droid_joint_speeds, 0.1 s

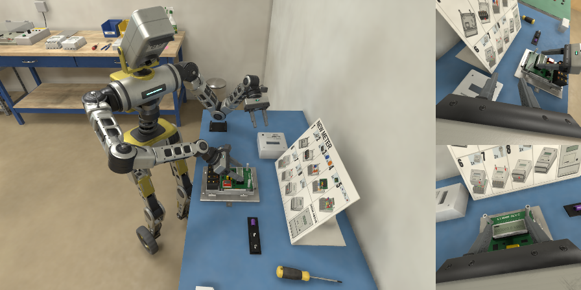R joints 80 15 -104 93 -148 39 64, 515 108 961, 56 56 -61, 71 -70 0, 69. L joints 13 27 27 123 59 -100 158, 440 323 1062, 66 -38 -65, -50 -87 0, 44. Torso joints 469. Base. Camera 1007 -485 1737, -56 53 -64, 69 72 0

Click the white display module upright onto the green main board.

[-0.01, -0.02, -0.01, -0.04, 0.02, -0.02, -0.01, 0.47, 0.00, 0.00, -0.01, -0.03, -0.01, 0.02, -0.02, 0.60, 0.002, 0.000, 0.000, 0.00]
